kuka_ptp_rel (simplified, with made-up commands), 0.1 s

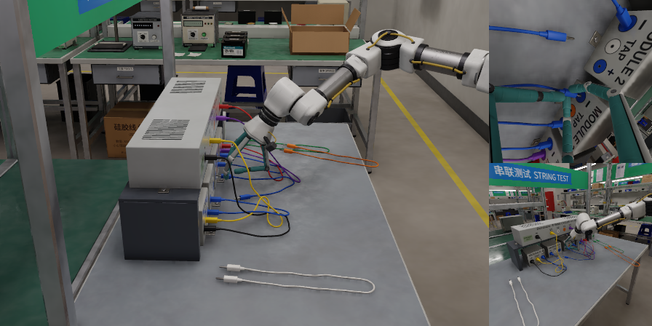R joints 109 40 -116 90 64 -50 65, 849 -242 818, 56 -1 -83, 83 -2 56, 11, tips 0 -16 168, 10 -3 196, -9 -3 196. Torso joints 223. Base. Camera 736 1152 1460, 4 -92 -40, -100 -4 0

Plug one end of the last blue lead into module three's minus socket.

PTP_REL {A1 0.02, A2 -0.34, A3 0.12, A4 -0.77, A5 0.56, A6 0.08, A7 -0.62}
GRIP(20.5)
